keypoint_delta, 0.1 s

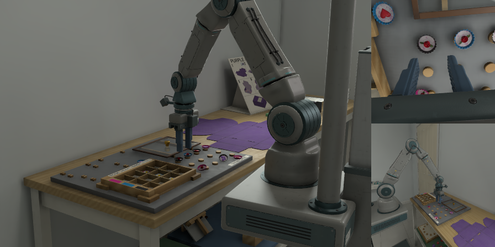R -4 500 1624, 0 100 0, 57 0 82, 39. Base. Camera 1374, 0 25 97, 100 0 0

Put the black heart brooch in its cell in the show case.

R523499550500500502500500502 B500500500
